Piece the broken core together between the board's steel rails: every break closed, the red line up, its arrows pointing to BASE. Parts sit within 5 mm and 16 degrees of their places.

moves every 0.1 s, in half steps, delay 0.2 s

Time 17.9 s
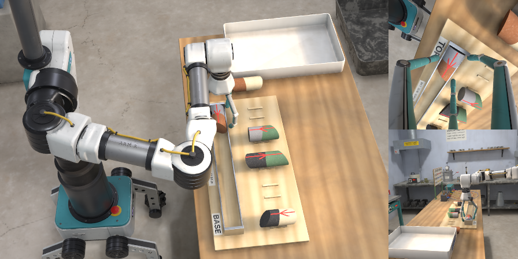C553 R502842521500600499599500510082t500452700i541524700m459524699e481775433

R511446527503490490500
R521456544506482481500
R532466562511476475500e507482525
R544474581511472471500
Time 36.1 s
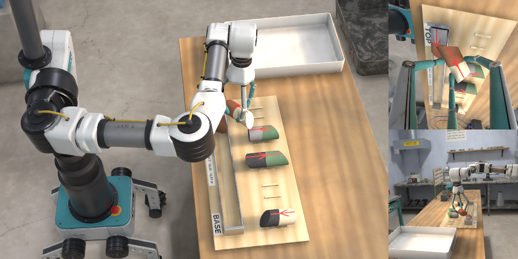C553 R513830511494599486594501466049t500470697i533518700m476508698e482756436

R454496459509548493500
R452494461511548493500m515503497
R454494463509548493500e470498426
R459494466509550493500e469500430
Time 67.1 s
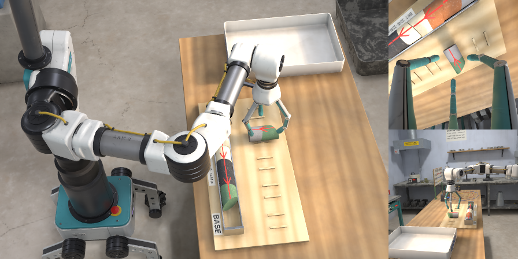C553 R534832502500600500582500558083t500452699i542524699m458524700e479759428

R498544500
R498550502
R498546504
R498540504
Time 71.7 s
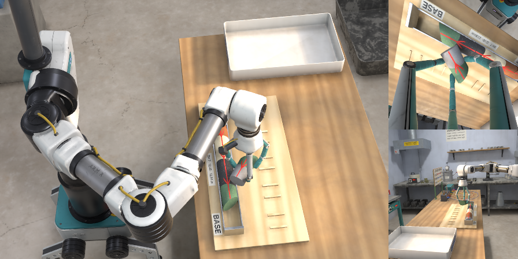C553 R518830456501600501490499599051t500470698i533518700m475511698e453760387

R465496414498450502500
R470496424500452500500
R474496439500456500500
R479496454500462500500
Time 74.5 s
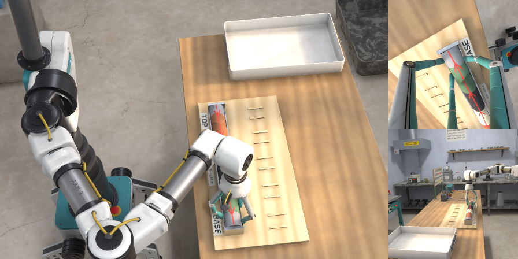C553 R509844433500600498438501578053t500468698i535519700m474510698e438766376

Rt500494500i504503500m494506500
Rt500487500i507505499m488511501
Rt500490501i505504499m487513502
Rt500495501i501501499m489512502
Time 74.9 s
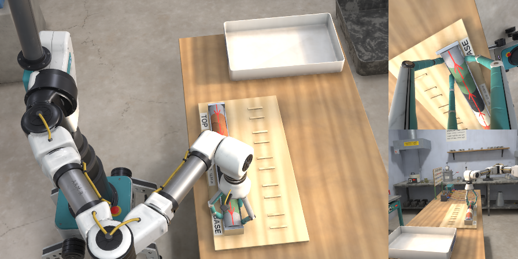C553 R509844433500600498438501578063t500464698i538521700m469513697e438766375

Rt500498501i499500500m490510502
R500498502t500497500i500501500m490509501
R500496502i501501500
hold
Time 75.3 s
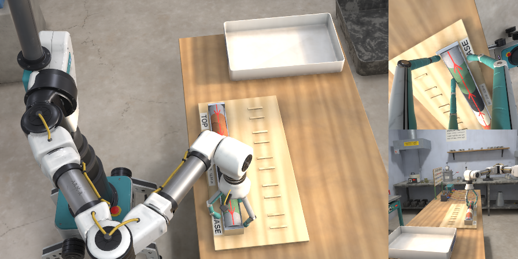C553 R509844433501600499438501578081t500455700i541523699m459525699e438766375

Rm500499500
Rm505495500
Rm506494500
hold
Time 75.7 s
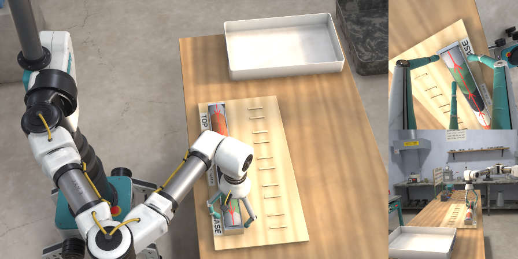C553 R509844433500600499438501578088t500453699i542524699m453529700e438766376

Rm502498500
R500490502
R498478502
R498462502
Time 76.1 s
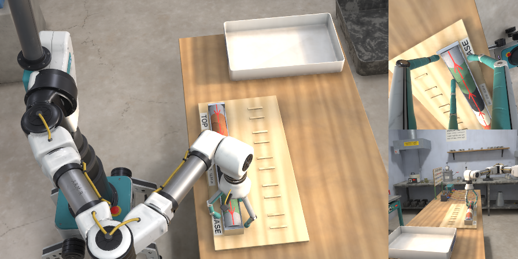C553 R509844433500600498438502578083t500453699i542524699m458524700e438766376

R498448504
R502434498498500496500
R507422491497500490500
R512416479494500481500
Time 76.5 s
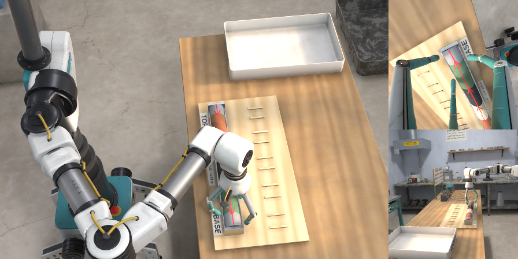C553 R509837433501600498438502578083t500453699i542524699m458524700e438764375

R520412466489500469500
R529414455486500462500e452484475
R541414440484500458500
R543422436486500458500
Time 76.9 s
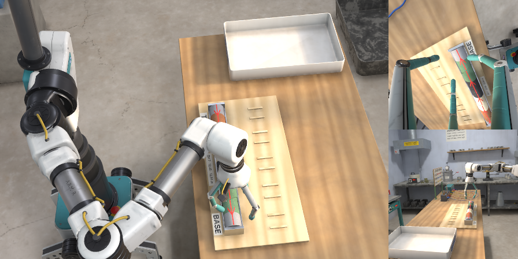C553 R514823427516599494439515578083t500453699i542524699m458524700e433762373

R541436440487500456500
R533452451486500458500
R524466464487500466500
R516476478490500477500
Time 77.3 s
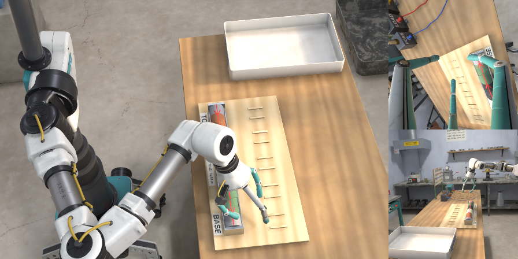C553 R522812417539591487445534576083t500453699i542524699m458524700e425761369

R507486489495500487500
hold
hold
hold
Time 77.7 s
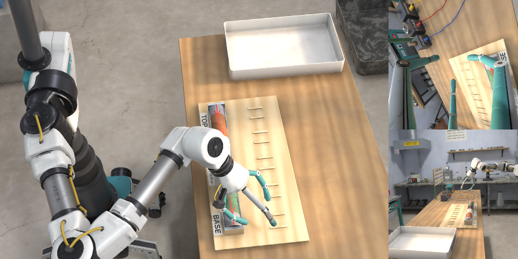C553 R525809413547586483449543575083t500453699i542524699m458524700e422762368

hold
hold
hold
hold
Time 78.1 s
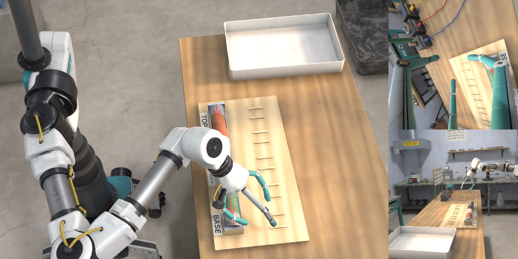C553 R525809413548586483449543575083t500453699i542524699m458524700e421762368

hold
hold
hold
hold
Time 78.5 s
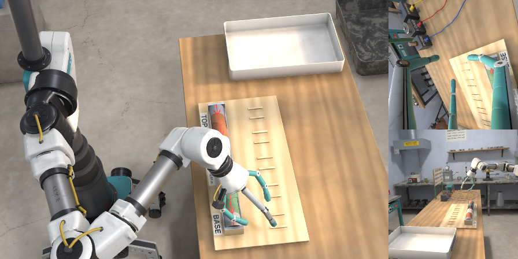C553 R525809413548586483449543575083t500453699i542524699m458524700e421762368

done
